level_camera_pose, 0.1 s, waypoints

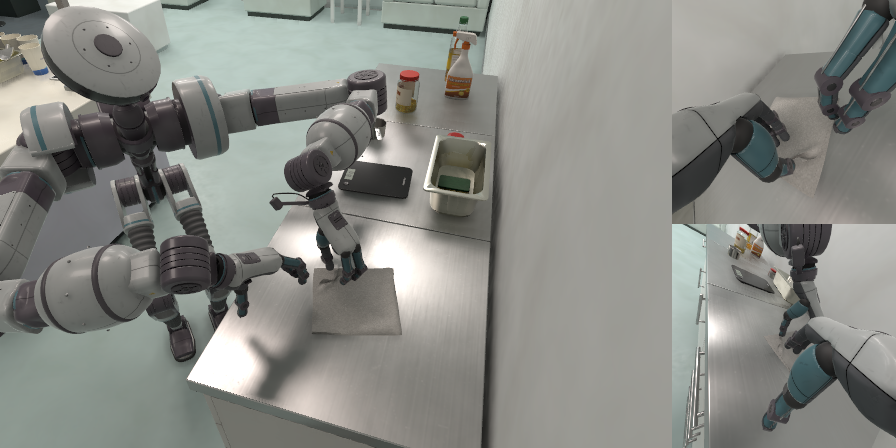R -145 728 611, 14 98 11, 81 -18 56, 119, tips 21 -14 152, 30 130 154, 6 130 154. L 4 760 704, 0 100 0, -72 0 70, 33, tips 21 -31 153, 30 -85 155, 6 -84 154. Camera 805, 0 66 75, 100 0 0
R464682403514598511581482556119t500500500i500500500m500500500 L501690426500600500428500570033t500500500i500500500m500500500

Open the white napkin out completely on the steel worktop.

R464682403515598510581482556119 L501692426500600500427500569033i500501500
